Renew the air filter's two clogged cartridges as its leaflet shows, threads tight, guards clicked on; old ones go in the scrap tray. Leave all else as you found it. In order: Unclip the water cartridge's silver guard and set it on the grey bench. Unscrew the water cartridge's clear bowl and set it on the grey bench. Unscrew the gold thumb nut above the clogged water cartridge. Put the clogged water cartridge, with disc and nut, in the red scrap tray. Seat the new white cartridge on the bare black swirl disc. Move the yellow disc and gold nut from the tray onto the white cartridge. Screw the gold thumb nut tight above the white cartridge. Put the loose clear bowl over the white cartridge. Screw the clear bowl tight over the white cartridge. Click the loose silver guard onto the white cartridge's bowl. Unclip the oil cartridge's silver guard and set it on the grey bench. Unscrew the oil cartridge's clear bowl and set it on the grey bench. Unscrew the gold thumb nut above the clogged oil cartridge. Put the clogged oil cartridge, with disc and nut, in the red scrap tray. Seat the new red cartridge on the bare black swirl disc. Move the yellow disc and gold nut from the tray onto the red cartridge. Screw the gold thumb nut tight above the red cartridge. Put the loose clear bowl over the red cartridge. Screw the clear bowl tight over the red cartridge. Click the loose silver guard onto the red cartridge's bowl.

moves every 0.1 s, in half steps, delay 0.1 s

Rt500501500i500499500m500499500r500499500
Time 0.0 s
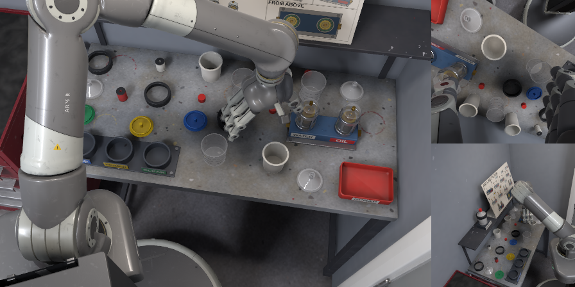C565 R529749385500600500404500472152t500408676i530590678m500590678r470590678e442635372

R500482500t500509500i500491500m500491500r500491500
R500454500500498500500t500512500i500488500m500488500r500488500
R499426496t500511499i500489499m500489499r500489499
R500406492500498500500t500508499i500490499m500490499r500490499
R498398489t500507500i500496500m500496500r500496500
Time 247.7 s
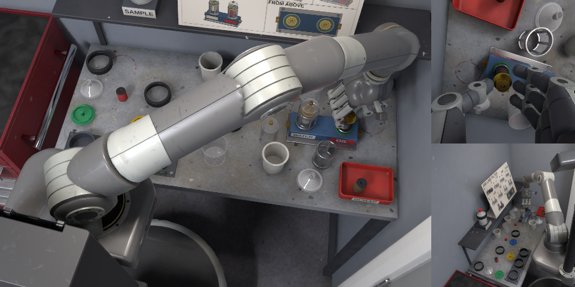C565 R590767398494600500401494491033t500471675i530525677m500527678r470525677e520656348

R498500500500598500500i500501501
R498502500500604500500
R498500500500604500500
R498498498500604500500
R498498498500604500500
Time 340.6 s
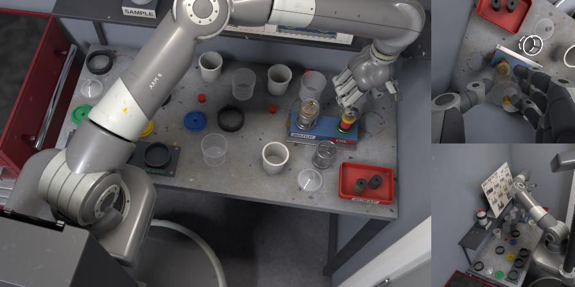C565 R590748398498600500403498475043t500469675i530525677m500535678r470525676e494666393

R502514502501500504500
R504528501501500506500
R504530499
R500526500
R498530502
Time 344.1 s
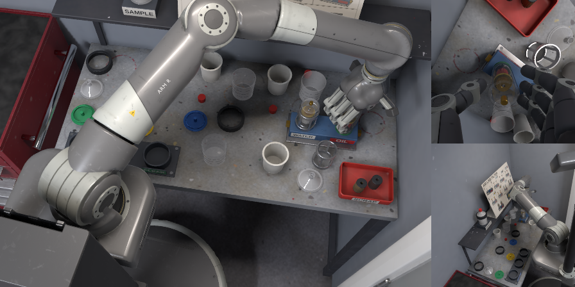C565 R590767399496600499416496447058t500459676i530538678m500540678r470538678e497674394

R498498502500398498500e498472489
R498498502500398498500
R498498500502398500500
R498498500502398500500
R498498500500398500500
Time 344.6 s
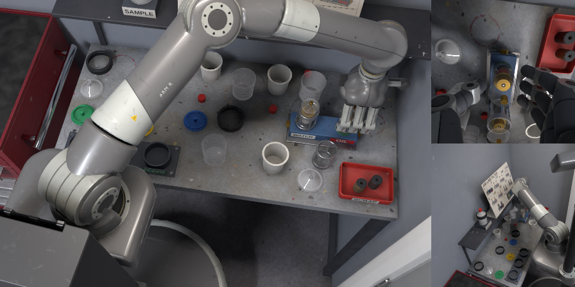C565 R590767399499600498499498400058t500459676i530538678m500540678r470538678e498665389

R498498500500398500500
R500500500500398500500
R498500498500398500500
R498498498500398500500
R500498500502398500500
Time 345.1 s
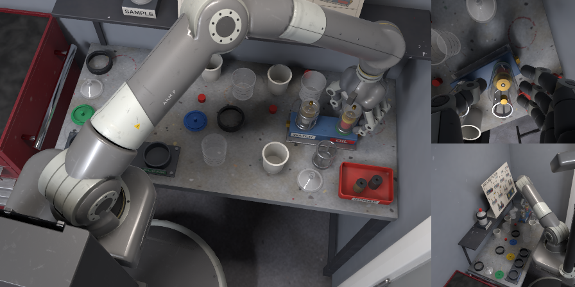C565 R590767399502600498583498444058t500459676i530538678m500540678r470538678e500657382

R500500498500398500500
R498500498500398500500
R498498500500398500500
R500498498500398500500
R502498498500398502500
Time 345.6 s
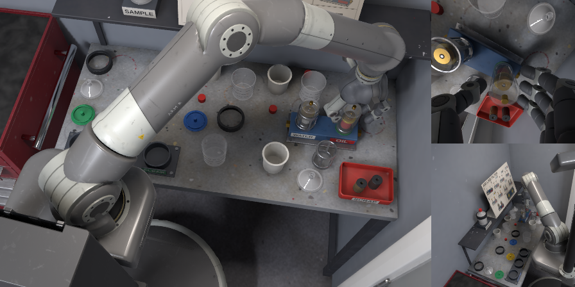C565 R589767399503600501592497539058t500459676i530538678m500540678r470538678e504652373

R500498500500400502500e515496474
R500500500500400500500
R500500500500398500500
R502500498500398500500
R502500498500398500500
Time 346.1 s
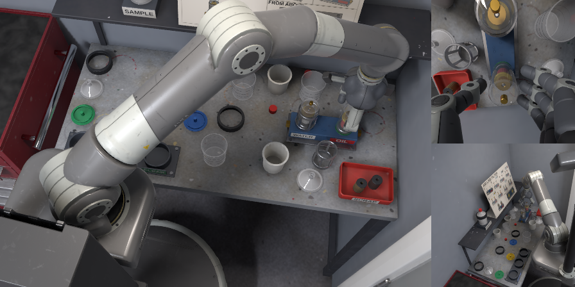C565 R590767398501600502519498598058t500459676i530538678m500540678r470538678e509650364

R500500500500398500500
R500498500500398500500
R500498500500398500500
R502500500500398500500
R502500502500398500500t500504500i500497500m500495499r500497500
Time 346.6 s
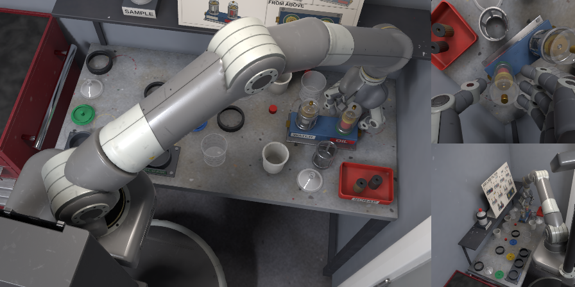C565 R590766398499600502428498570058t500459676i530538678m500540678r470538678e513650356

R500500502500398500500t500512500i500489500m500487499r500489500
R500500500500406500500t500512500m500488500
R502498500500442500500t500503499i500499500m500499500r500499500
R504498499t500503498i500502500m500498499r500502500
R502500498500498500500t500507497i500501499m500495498r500501499
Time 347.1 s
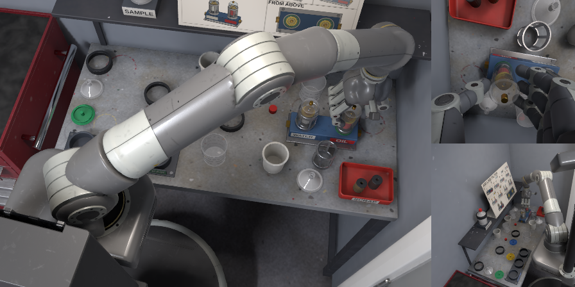C565 R590766399498600500400498501046t500466676i530531678m500535679r470531678e517652351

Ri500498499m500493498r500498499
Rt500509498i500495499m500490498r500495499
hold
R500500500500508500500m500489498
R500500498500544500500i500498500m500488498r500498500
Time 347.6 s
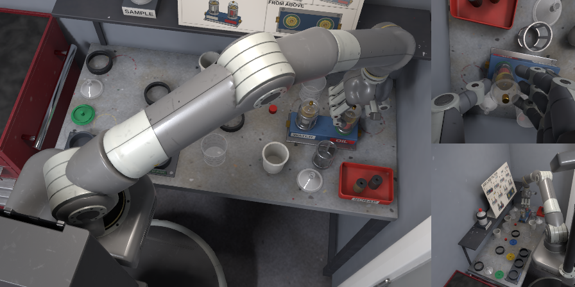C565 R591766399498600500400498502044t500468675i530528677m500535678r470528677e517653351

R498502498500582500500t500508499r500498500
R498502498500600500500
R496502497500604500500i500499500m500487497
R496502497500602500500
R496502497500602500500t500509498i500498500m500486497r500499500
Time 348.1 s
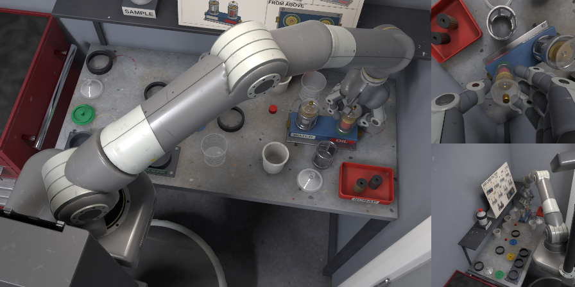C565 R590767398499600502433498575043t500469675i530526677m500536678r470526677e515651355

R496502499500602500500
R496502499500602500500
R496502499500604500500
R498502502500604500500
R498502502500602500500
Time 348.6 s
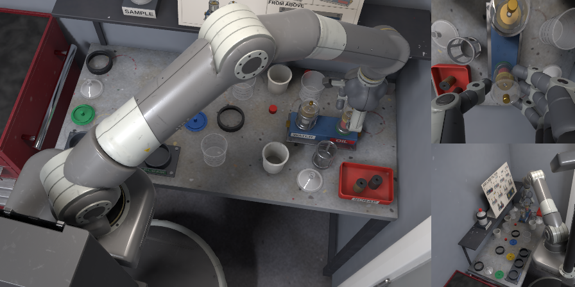C565 R590767398501600502526498597043t500469675i530524677m500536678r470525676e510649362

R498502502500602500500e480508541
R498502502500602500500
R500502502500602500500
R500502502500602500500
R500502502500602500500
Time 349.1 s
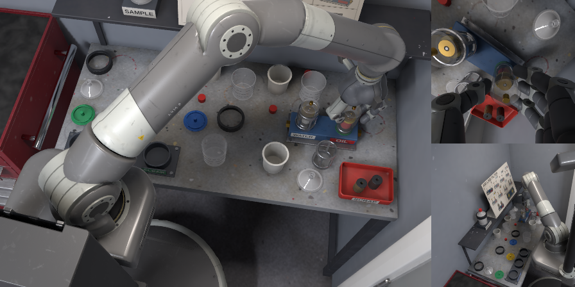C565 R589767398502600501595498532043t500469675i530524677m500536678r470525676e504651372

R502502502500602500500
R502502502500604500500
R502502502500604500500
R502502500500602500500
R502502500498602500500
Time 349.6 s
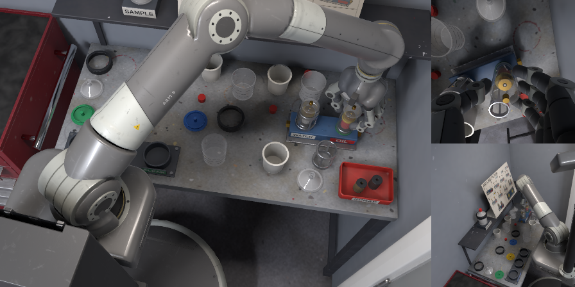C565 R589767399501600499578498438043t500469675i530524677m500536678r470525676e500656381

R502502500498602500500
R504502501500602500500
R502502498500602500500
R502502498500602500500
R502502498500602500500
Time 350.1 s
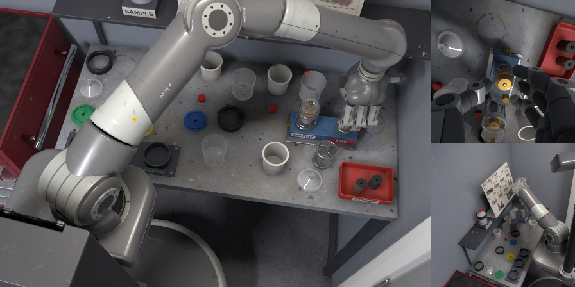C565 R590767399500600498491498400043t500469676i530524677m500535678r470525676e498664389

R503502496500602500500
R503502496500602500500
R501502496500602500500e494538523
R501502496500604500500
R501502496500604500500
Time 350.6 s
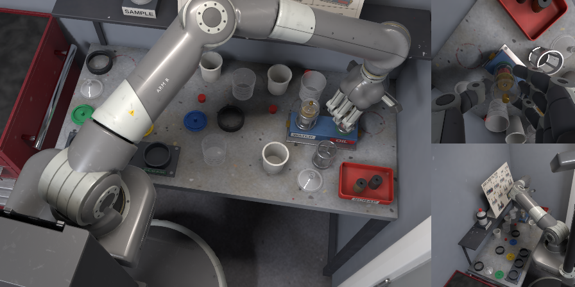C565 R591767399498600500412498452043t500469676i530524677m500535678r470525676e496673394

R499502496500602500500
R499502496500602502500
R498502498500594502500t500507499m500489498
R496502499500558500500t500502499m500496499
R496502501500520500500t500499500i500501500m500501500r500501500
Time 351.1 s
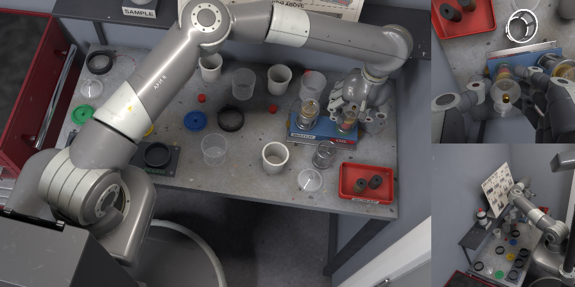C565 R591767398498600501409498541043t500469676i530524677m500536679r470525676e494681398

Rt500498500i500502500m500502500r500502500
Rt500497500i500504500m500504500r500504500
Rt500496500i500505500m500505500r500505500
R498500500t500492500i500511501m500505500r500511501
Rt500493500i500510501m500501500r500510501
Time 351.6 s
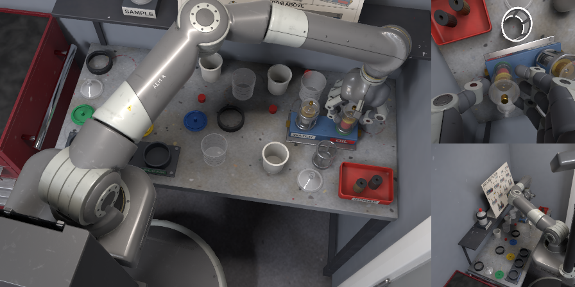C565 R590767398498600501410498544052t500464676i530529677m500540679r470529677e494682399

Rt500495500i500508501m500499500
Rt500498500r500504501
Ri500502500
R500500500500494500500i500502500
R500500500500456500500
